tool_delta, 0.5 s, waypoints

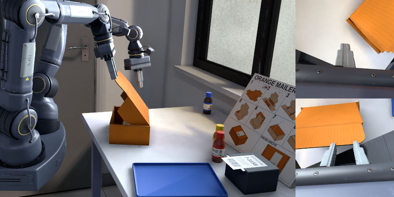R -112 275 1248, 29 96 1, 2 0 -100, 36. L -16 362 1463, 16 98 -10, -76 6 -64, 0. Base. Camera 1328, 1 28 96, 100 -5 0

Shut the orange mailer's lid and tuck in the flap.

R500500502500500500501 L601512560482498559500 B500500500
